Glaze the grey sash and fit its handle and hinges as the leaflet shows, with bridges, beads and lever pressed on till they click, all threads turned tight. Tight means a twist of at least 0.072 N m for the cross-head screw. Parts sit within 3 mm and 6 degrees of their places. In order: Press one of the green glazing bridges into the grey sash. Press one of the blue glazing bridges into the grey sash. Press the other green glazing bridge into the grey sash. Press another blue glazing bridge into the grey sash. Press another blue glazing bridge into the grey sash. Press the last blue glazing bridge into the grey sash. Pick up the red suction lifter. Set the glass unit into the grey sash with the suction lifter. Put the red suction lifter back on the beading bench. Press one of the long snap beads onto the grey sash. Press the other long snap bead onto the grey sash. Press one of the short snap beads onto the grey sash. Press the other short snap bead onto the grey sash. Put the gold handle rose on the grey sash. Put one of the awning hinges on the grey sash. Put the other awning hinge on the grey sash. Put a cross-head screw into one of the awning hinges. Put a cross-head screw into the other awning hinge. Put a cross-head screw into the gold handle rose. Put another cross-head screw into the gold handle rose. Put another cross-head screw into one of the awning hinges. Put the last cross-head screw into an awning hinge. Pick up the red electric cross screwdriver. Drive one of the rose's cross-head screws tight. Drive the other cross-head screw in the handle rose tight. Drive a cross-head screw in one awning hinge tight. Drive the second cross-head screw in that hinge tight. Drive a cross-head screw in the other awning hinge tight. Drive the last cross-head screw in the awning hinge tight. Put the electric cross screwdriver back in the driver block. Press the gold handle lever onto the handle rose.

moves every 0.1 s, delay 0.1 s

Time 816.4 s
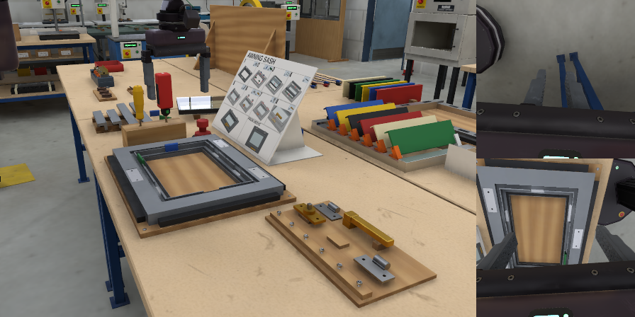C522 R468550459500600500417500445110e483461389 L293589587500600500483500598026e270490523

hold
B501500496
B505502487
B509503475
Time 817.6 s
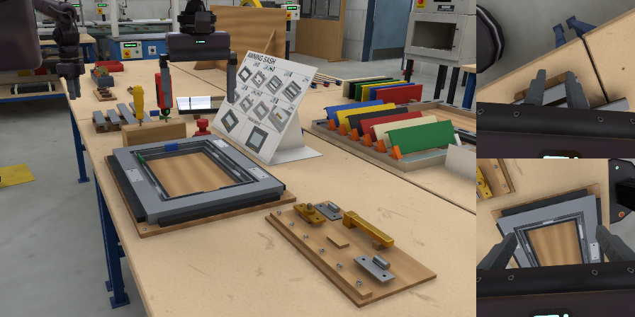C522 R482550438500600500403500474110e474461367 L357589616500600500515500599026e315490563

B526507430
B524506437
B521506445
B517505454
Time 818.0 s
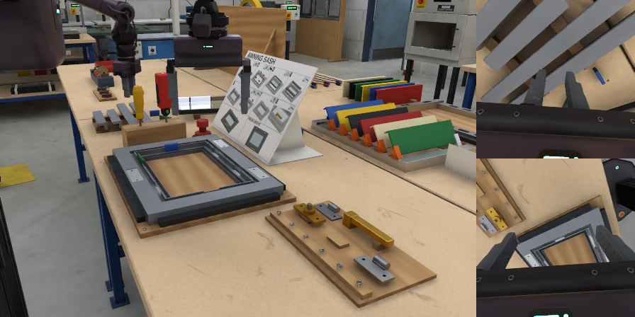C522 R487551423500600500400500496110e463461355 L404589623500600500536500593026e350490580

B512504464
B508503476
B504502488
hold
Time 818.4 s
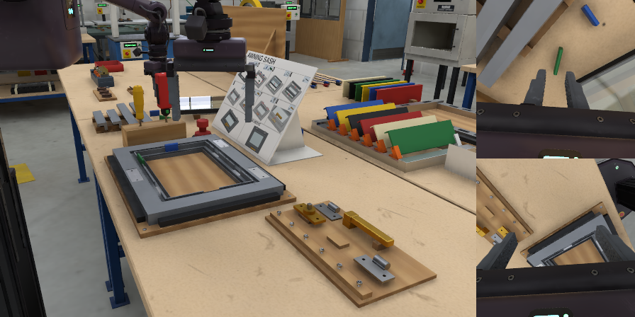C522 R488551414500600500400500507110e457462349 L429589622500600500547500588026e370490586

hold
hold
hold
hold
